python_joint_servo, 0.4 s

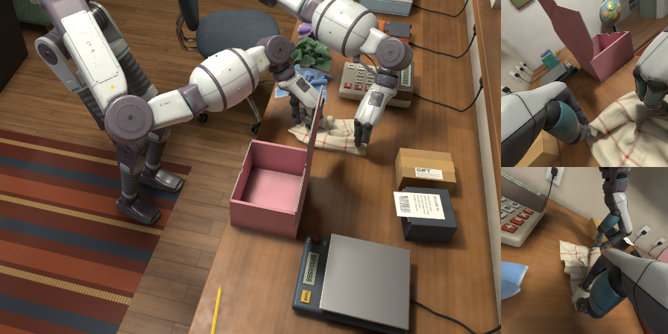R joints 65 25 -64 101 13 -87 72, 720 -10 775, 0 -1 -100, 98 -19 0, 10, tips 21 37 153, 23 80 155, 9 54 93. L joints 86 2 -43 32 74 -75 -75, 899 -41 804, -1 0 -100, -3 100 0, 0, tips 20 -47 153, 25 -66 155, 9 -56 79. Torso joints 476. Base. Camera 1004 -1024 1743, -28 60 -75, 91 42 0
right.servo_j([1.143, 0.436, -1.112, 1.756, 0.221, -1.515, 1.252])
right.gripper.move(0.010)
right.move_thumb(0.021, 0.037, 0.153)
right.move_index(0.023, 0.080, 0.155)
right.move_middle(0.009, 0.054, 0.093)
left.servo_j([1.497, 0.030, -0.751, 0.551, 1.289, -1.309, -1.308])
left.gripper.move(0.000)
left.move_thumb(0.020, -0.047, 0.153)
left.move_index(0.025, -0.066, 0.155)
left.move_middle(0.009, -0.056, 0.079)
torso.move(0.476)
base.move(0.000, 0.000, 0.000)

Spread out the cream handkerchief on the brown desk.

right.gripper.move(0.000)
right.move_thumb(0.021, 0.043, 0.153)
right.move_index(0.024, 0.072, 0.155)
right.move_middle(0.008, 0.054, 0.093)
left.move_thumb(0.022, -0.060, 0.149)
left.move_index(0.027, -0.052, 0.151)
